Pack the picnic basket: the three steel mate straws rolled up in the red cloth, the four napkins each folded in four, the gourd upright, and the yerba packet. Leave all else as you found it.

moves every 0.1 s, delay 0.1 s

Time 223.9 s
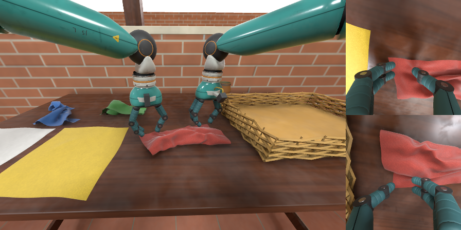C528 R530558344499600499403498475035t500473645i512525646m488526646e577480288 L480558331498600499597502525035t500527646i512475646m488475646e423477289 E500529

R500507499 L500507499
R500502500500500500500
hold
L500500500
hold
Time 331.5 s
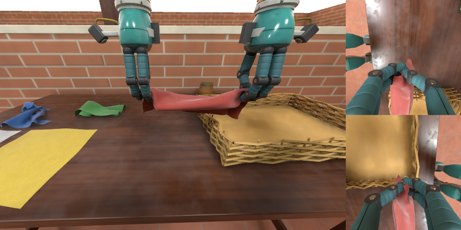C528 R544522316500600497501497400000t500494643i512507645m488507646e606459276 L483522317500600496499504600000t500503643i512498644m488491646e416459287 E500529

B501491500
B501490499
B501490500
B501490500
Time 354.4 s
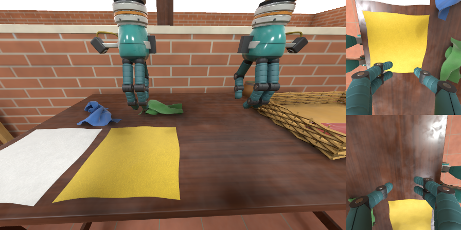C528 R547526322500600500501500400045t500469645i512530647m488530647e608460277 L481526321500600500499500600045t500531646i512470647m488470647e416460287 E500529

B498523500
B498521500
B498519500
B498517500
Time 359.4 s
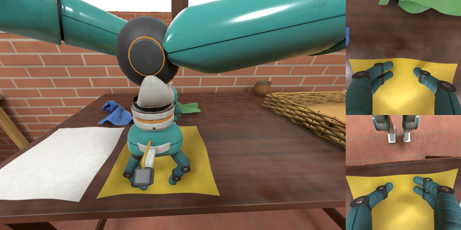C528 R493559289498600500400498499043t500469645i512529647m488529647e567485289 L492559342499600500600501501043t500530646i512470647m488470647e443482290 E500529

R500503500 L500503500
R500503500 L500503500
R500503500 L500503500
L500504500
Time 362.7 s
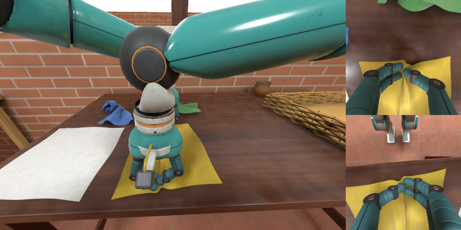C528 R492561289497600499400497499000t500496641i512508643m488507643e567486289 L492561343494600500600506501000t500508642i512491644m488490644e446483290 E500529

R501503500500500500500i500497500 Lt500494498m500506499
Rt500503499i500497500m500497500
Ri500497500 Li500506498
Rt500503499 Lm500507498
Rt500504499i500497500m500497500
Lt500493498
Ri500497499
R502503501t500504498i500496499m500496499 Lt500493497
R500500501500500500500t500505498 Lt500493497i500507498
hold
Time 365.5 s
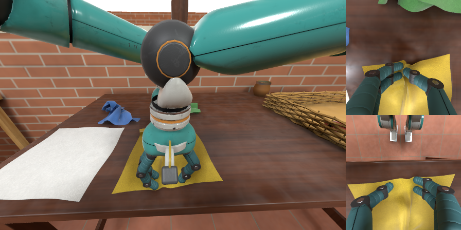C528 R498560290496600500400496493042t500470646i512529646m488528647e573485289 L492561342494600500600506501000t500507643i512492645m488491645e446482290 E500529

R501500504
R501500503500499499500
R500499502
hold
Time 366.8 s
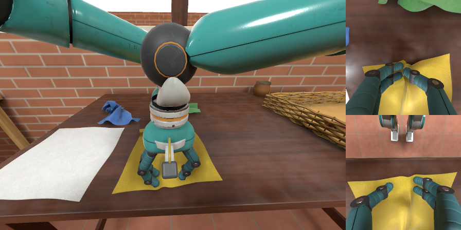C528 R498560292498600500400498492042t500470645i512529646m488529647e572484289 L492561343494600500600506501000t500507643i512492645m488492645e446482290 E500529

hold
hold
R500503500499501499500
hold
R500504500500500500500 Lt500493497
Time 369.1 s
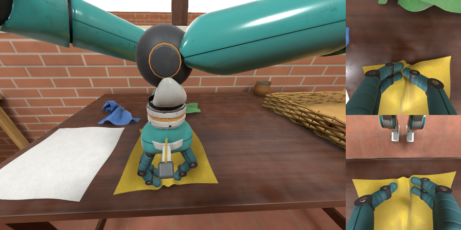C528 R497561292499600499400499492024t500481643i512522645m488522645e571485289 L492561342494600500600506501000t500507643i512492645m488491645e446482290 E500529

R499503499t500505499i500494499m500494499
R499503500t500504500i500495500m500495500
R499504500t500504500i500496500m500496500
R499504500500500501500t500504500i500496500m500496500
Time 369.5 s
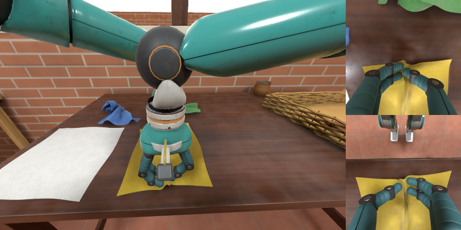C528 R497561292498600499400498492008t500489641i512514643m488514644e571485289 L492561342494600500600506501000t500507643i512492645m488491645e446482290 E500529

R499504500t500504499i500496500m500496500
R499504500m500496500
Rt500504500i500497500
R499504500499500501500i500497500m500497500
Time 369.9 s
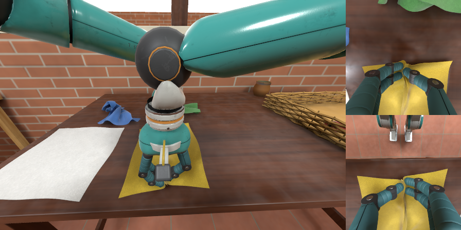C528 R496561292497600500400497492000t500492641i512510643m488509643e571485289 L492561343494600500600506501000t500507643i512492645m488491645e446482290 E500529

Rt500504499m500497500
R499505500t500504499i500496500m500496500
R498504499m500496499
R498504499500500501500t500505498i500496499
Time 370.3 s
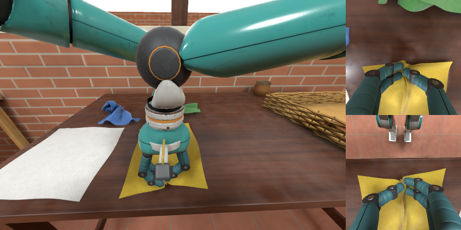C528 R495561292496600499400496492000t500493642i512509644m488508644e571486289 L492561343494600500600506501000t500507643i512492645m488491645e446482290 E500529

Ri500496499m500496499
Ri500496499
hold
R500504500
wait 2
R500499500 L500499500
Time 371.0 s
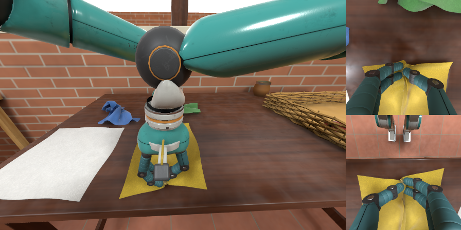C528 R495561292495600499400495492000t500493642i512508644m488507644e571486289 L492561343494600500600506501000t500507643i512492645m488492645e446482290 E500529

R500494500500501500500 L500494500
R500487500500502499500t500506499i500496499 L501486501500499499500
R501481499t500506498m500495498 L503480501500499498500
R501480499500502499500i500495498 L504480500
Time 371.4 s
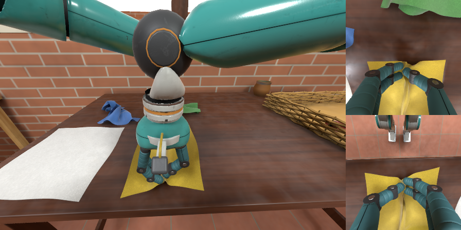C528 R495557291496600499400496494000t500494642i512508645m488508645e571484289 L492557343495600500600505502000t500507643i512492645m488492645e445480291 E500529

R502481499t500506498m500494498 L505482499
R504481500500502500500 L506481500
R506482499 L507481501
R507482498499501500500t500507497i500494498m500493497 L508482500
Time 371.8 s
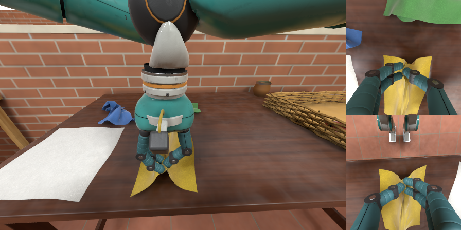C528 R496548291496600500400496497000t500495643i512508645m488508645e572479290 L495548343496600500600504502000t500507643i512492645m488492645e445475291 E500529

R508483499499501500500 L510483500
R510484499 L511484500
R512484499500501500500 L512485499500501500500
R512485499 L514486499
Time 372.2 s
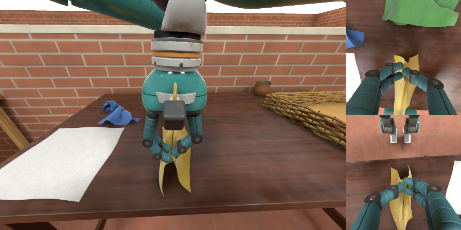C528 R500540291496600500400496498000t500495643i512508645m488508645e577475289 L499540343496600500600504502000t500507643i512492645m488492645e448471291 E500529

R513486500500501500500 L515486500
R515488500 L516487500500500501500
R516489499499500501500 L516489499
R513492499 L514492499
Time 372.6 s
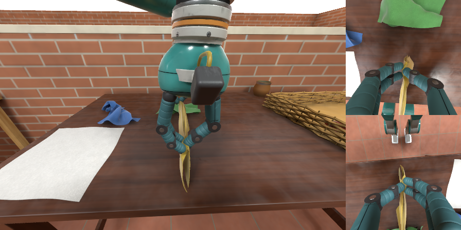C528 R507534291496600500400496499000t500495643i512508645m488508645e583471288 L506534343495600500600505501000t500507643i512492645m488492645e455468291 E500529

R509495499 L510496500
R505498500500500500500 L505498500
hold
L500501500
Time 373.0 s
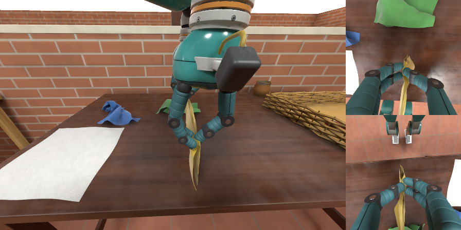C528 R510532290495600500400495499000t500495643i512508645m488508645e588469286 L510532342495600500600505501000t500507643i512492645m488492645e460467290 E500529

hold
hold
hold
hold
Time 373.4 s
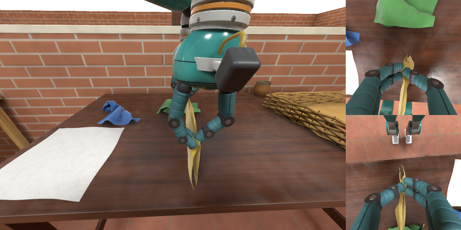C528 R510532290495600500400495499000t500495643i512508645m488508645e588469286 L510532342495600500600505501000t500507643i512492645m488492645e460467290 E500529

L500501500
hold
hold
hold
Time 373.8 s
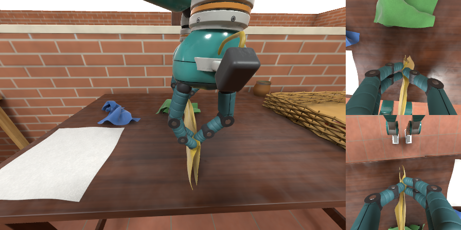C528 R510532290495600500400495499000t500495643i512508645m488508645e588469286 L510532342495600500600505501000t500507643i512492645m488492645e460467290 E500529

hold
hold
hold
hold
R497502500500500499500 L496502501
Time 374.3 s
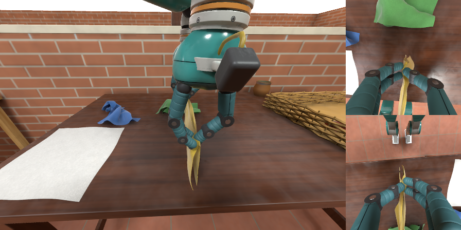C528 R510532290495600500400495499000t500495643i512508645m488508645e588469286 L510532342495600500600505501000t500507643i512492645m488492645e460467290 E500529

R493504500500500498500 L492504501499500498500
R488506501500500496500 L488506501499500496500
R485508501500500495500e476499507 L486507502500500495500
R485509501500500495500 L485509501500500495500
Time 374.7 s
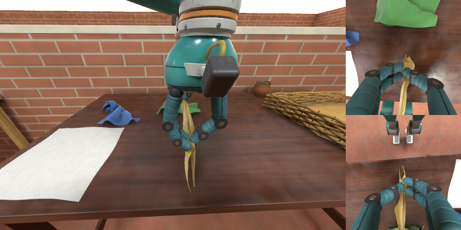C528 R507533291498600500400498499000t500495643i512508645m488508645e583470288 L507533343498600499600502501000t500507643i512492645m488492645e455468291 E500529

R486509500501500495500 L485509500500500495500
R486510500501500495500 L486510500500500495500
R486510500500500496500 L486510500500500496500
R486510500500500496500 L486511500500500496500
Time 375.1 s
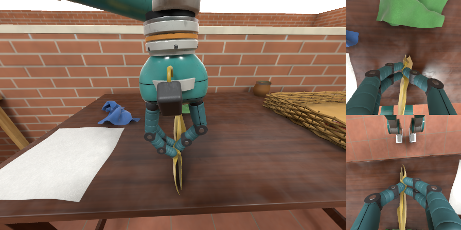C528 R501538291506600500400506499000t500495643i512508645m488508645e572470290 L501538343506600500600494501000t500507643i512492645m488492645e444471292 E500529

R486511500500500496500 L486510500500500495500t500492497
R486511500500500496500 L486510500500500495500
R486510500500500495500 L486510500500500495500
R486510500500500495500 L486511500500500495500i500507497
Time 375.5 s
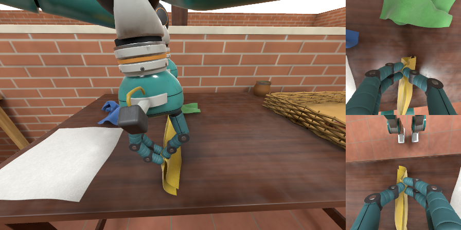C528 R495542291512599500401512499000t500495643i512508645m488508645e562473291 L494542343512599500599488501000t500507643i512492645m488492645e434474291 E500529

R486510499500500495500 L486511500500500495500
R486510499501500495500 L486510500500500495500
R486510500501500495500 L486510500500500495500
R486510500500500495500 L486510500500501494500
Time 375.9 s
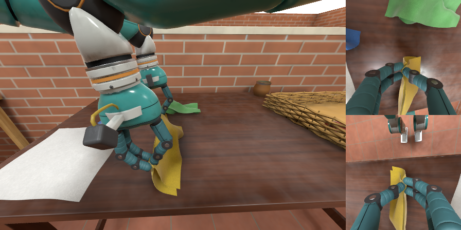C528 R489547291520598500402520499000t500495643i512508645m488508645e551475291 L488547343520598500598480501000t500507643i512492645m488492645e426478289 E500529

R485510500500500495500 L486510500499500494500
R486511500500500494500 L486510500500500494500
R486511500500500494500 L486511500500500494500
R486511499500500495500 L486511500500500494500
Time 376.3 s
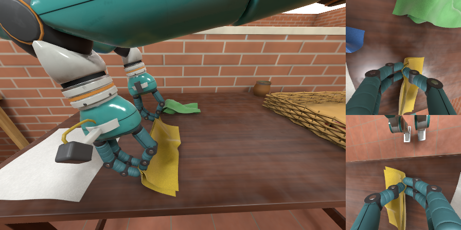C528 R483551291529596500404529499000t500495643i512508645m488508645e539478288 L482551343529596500596471501000t500507643i512492645m488492645e418482287 E500529

R486510500501500495500 L486511500500500495500
R486510500501500495500 L486511501500500495500
R486510500500500495500 L487510501500500495500
R489509500500500496500 L489508500500500496500
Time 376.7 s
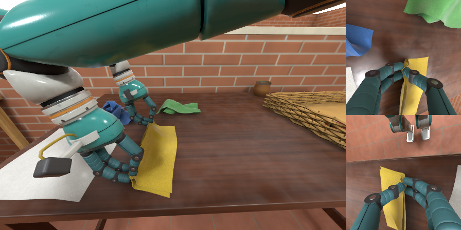C528 R477556291537593500407537499000t500495643i512508645m488508645e527481283 L476556343536593500593464501000t500507643i512493645m488492645e412486284 E500529

R493506499 L492506500
R497503499 L497503500500500499500
R499501500500500500500
L500500500
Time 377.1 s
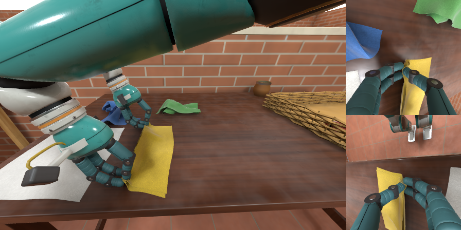C528 R474559291540592500408540499000t500495643i512508645m488508645e521483280 L473559343540592500592460501000t500507643i512493645m488492645e410488282 E500529

hold
hold
R499500500500500501500t500504499i500496499m500495499 L500500500500500502500t500495498i500505499m500505499
R498500500500500503500t500495501i500502500m500502500 L499500500500500504500t500503500i500497500m500498500
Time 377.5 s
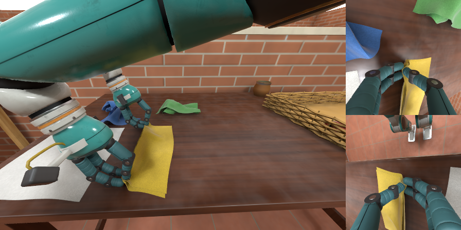C528 R473559291540592500408540499000t500495643i512508645m488508645e521483280 L473559343540592500592460501000t500507644i512493645m488492645e409489282 E500529

R498500500500500506500t500490502i500507501m500507501 L498499500500500505500t500509502i500493501m500493501
R497499500500500508500m500506501 L497499500500500507500
R495499500500500508500t500489501i500510501m500510501 L496499500500500508500t500511501i500490501m500490501
R494499500500500508500t500494501i500505501m500505501e509496505 L495499500500500508500t500505501i500495501m500495501
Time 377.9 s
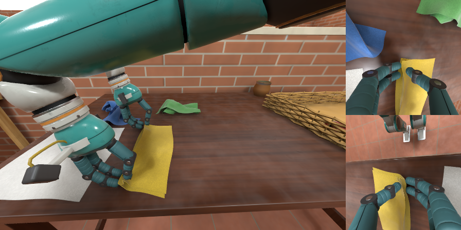C528 R472558291531595500405531499011t500486645i512514646m488514646e525483282 L472558343532595500595468501012t500515645i512487646m488486646e411486283 E500529

R494498500500500508500t500493500i500507500m500507500e509496505 L493499500500500508500t500507500i500493500m500493500
R493497500500500507500t500496500i500504500m500504500e508498504 L492498500500500508500t500504500m500496500
R493498500500500506500t500496500i500505500m500505500 L493498500500500506500t500504500i500495500m500496500
R495498500500500505500m500503500 L495498500500500504500
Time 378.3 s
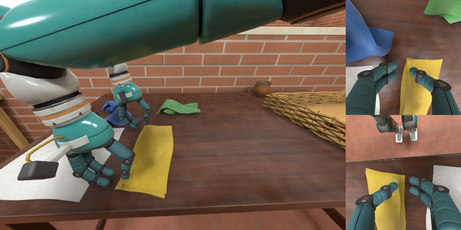C528 R469558291521598500402521499026t500478645i512521646m488521647e528482284 L468558343520598500598480501026t500522645i512479646m488479646e413483285 E500529

R497499500 Lm500498500
R499500500t500499500 L499500500500500501500
hold
hold
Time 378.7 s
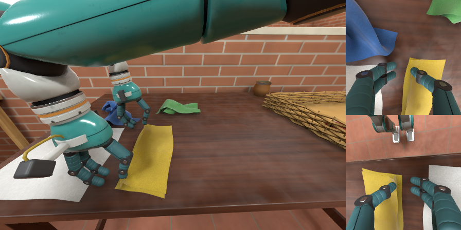C528 R467557291517598500402517499030t500476645i512523647m488523647e530482284 L467558343517599500599483501030t500524646i512477646m488477647e413482285 E500529

hold
hold
L500499500
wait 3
R503494500500498503500t500499500i500501500m500501500 L501494499500497503500t500502500i500498500m500499500
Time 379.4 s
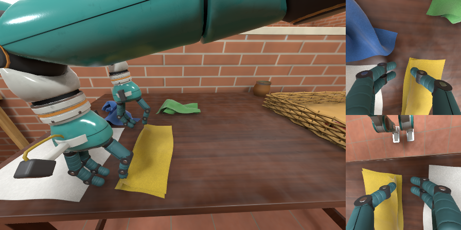C528 R467557291517598500402517499030t500476645i512523647m488523647e530482284 L467557343517598500598483501030t500524646i512477646m488477647e413482285 E500529

R506487500500495506500t500496500i500504500m500504500 L501487498500495506500t500504500i500496500m500496500
R510482501499492509500t500496500 L501481498499493509500t500504500i500496500
R512480501499490511500t500496500i500504500m500504500 L501481497499490511500t500504500i500497500m500496500
R515484502499488508500 L502485496499488509500i500498500
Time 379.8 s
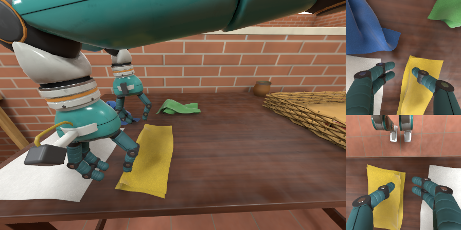C528 R470551291507600501401507490037t500472645i512526647m488526647e538479287 L467551342507600500599493510037t500527646i512474646m488474647e415478286 E500529

R516491502499486504500 L501490496499486505500
R517494503499484502500 L500494495499484502500
R519495505500484501500 L500496494500483500500i500499500
R521496506500484500500 L501496493500484500500
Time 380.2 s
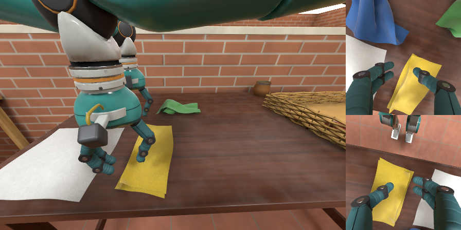C528 R477547292500600500405500468041t500471645i512528647m488528647e550477290 L467547340500600500595500532040t500529646i512472647m488472647e417474288 E500529

R522496506500483499500 L501496492500484500500
R522497507500483499500 L501496492500483500500
R521498507500484500500t500499500i500501500m500501500 L501497492499484500500t500501500m500499500
R520498508499484500500e518493500 L501498491499484500500
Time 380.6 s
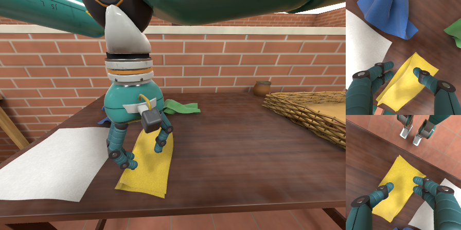C528 R487545295500600501416500445041t500471645i512528647m488528647e560475291 L468545337500600500584500555041t500529646i512472647m488472647e414473287 E500529

R518498509499484500500 L501499491500483499500
R514499509500484500500 L501500491500483499500
R512500509500484499500 L501500490500484500500i500499500
R511500510500483499500 L502500490500484500500
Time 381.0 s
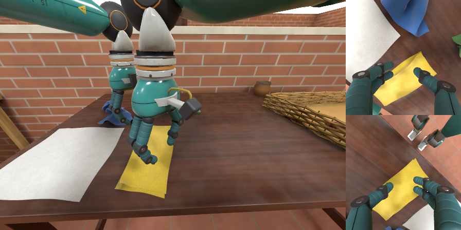C528 R494545299500600500432500426042t500470645i512529647m488529647e567473291 L469545333500600500567500574042t500530646i512472647m488471647e412472286 E500529

R510500511500483500500 L502500490500483500500
R508500511500484500500 L503500490499484500500
R508500512500484500500m500501500 L503500490499484500500
R508500513500484500500 L504501489500483500500
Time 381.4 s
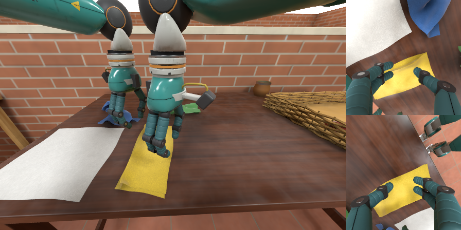C528 R498545304500600500453500412042t500470645i512529647m488529647e571473290 L470545328500600500547500588042t500530646i512471647m488471647e410472285 E500529

R507501513501483500500 L505501489500483500500
R506501514501483500500 L505501488500484500500
R505501515500484500500t500499500i500501500 L505501488500484500500t500501500i500499500m500499500
R504501516500484500500 L506502488500483500500
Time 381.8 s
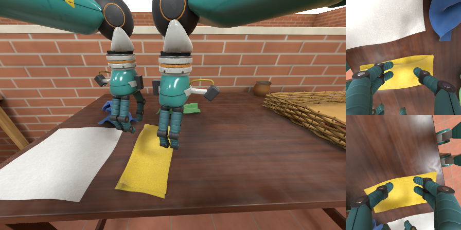C528 R502545310500600500477500403043t500470645i512529647m488530647e573472290 L472545323500600501523499597042t500530646i512471647m488471647e409473285 E500529

R503502515500484500500 L506502489499484500500
R502502512500487500500 L505502490499487499500
R501501509500490500500 L504501493500491499500
R500500505 L502501496500495500500
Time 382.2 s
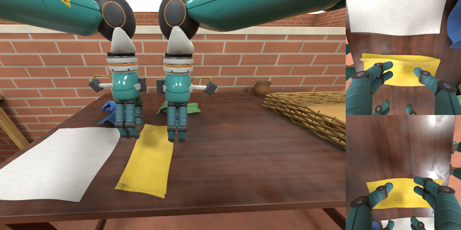C528 R503546316500600500498500400044t500469645i512530647m488530647e572473290 L474546318500600500501500600044t500531646i512470647m488470647e409473285 E500529

hold
hold
hold
R498505500 L499504500500501500500
R496510500e495502501 L498509499
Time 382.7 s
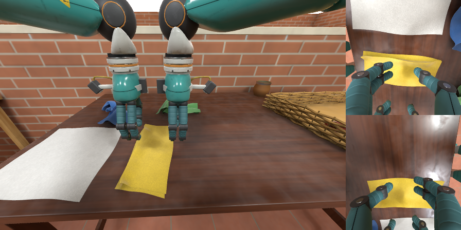C528 R503546316500600500501500400044t500469645i512530647m488530647e572473290 L474546318500600500499500600044t500531646i512470647m488470647e409474285 E500529

R494515499500501500500 L498515498499501500500
R492517499500502500500 L497518498499502500500
R490520498 L497519499499502500500
R491519499500501499500 L497519499499502500500
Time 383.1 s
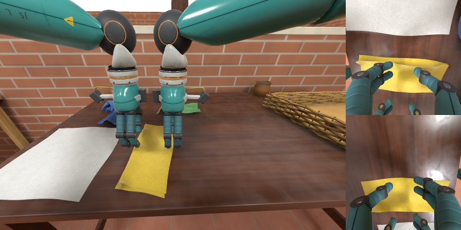C528 R500553316500600500499500400044t500469645i512530647m488530647e569476291 L473553317500600499501501600044t500531646i512470647m488470647e409477284 E500529

R493516498500501500500 L498516498
R495511499500501500500 L498511499500501500500
R498506500500501500500 L499505500
L500502500
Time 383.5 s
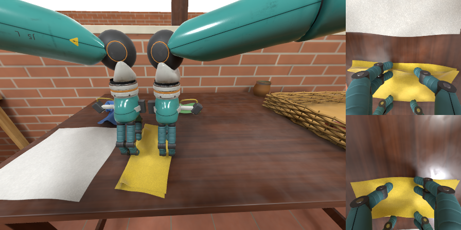C528 R497559316500600499498499400044t500469645i512530647m488530647e564480290 L472559317500600498503502600044t500531646i512470647m488470647e409480284 E500529

hold
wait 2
R500502500 L500502500
R500503500 L500503500
R500504500 L500504499
